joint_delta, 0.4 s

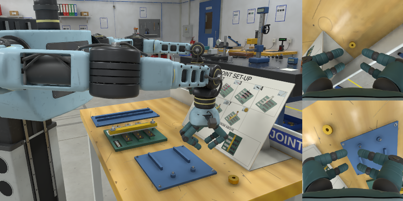R joints 89 -2 -100 65 93 -81 -133, 491 65 87, 0 0 -100, -94 -33 0, 19, tips 19 -18 109, 19 18 109, -19 17 109, -19 -17 109. L joints 98 87 -102 83 -89 87 83, 415 558 123, -1 0 -100, 6 100 0, 35, tips 19 25 110, 19 -25 110, -19 -25 110, -19 26 110. Torso joints 677. Base. Camera 533 -591 425, -28 92 -28, 96 28 -2

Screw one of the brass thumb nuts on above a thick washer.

R498504501503500503501501t500500501i500500500m500500500r500500500 L384462447459526329493499t500500500i500499500m500500500r500500500 B500500500
